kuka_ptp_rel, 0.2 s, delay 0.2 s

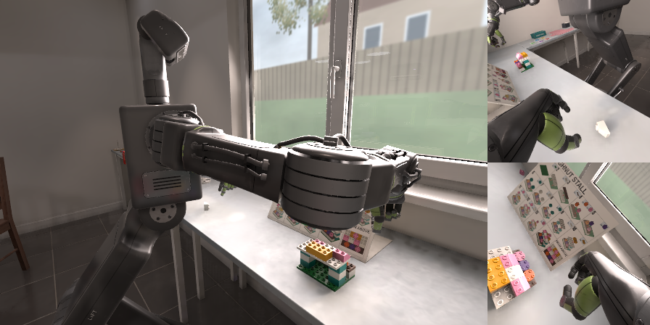R joints 79 70 -87 97 99 -49 -23, 500 -310 912, 0 0 -100, 72 70 0, 5, tips 18 32 106, 18 62 108, 6 43 74, -10 40 66, -21 39 60. L joints 60 76 -81 99 122 -84 -73, 279 331 849, -43 5 -90, 11 99 0, 31, tips 15 -15 124, 15 -78 125, 6 -43 74, -10 -40 66, -21 -39 59. Torso joints 407. Base. Camera -19 -738 1234, 35 91 -22, 93 -37 -3

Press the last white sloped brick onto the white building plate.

R: PTP_REL {A1 -0.08, A2 -0.06, A3 -0.03, A4 -0.10, A5 0.01, A6 0.07, A7 -0.06}
R: GRIP(5.9)
L: PTP_REL {A1 -1.22, A2 -0.89, A3 -2.94, A4 -1.02, A5 -1.34, A6 -3.15, A7 -1.67}
L: GRIP(31.0)
L: SET_thumb({thumb_x -0.1, thumb_y 1.3, thumb_z 0.0})
L: SET_index({index_x 0.0, index_y -1.2, index_z 0.0})
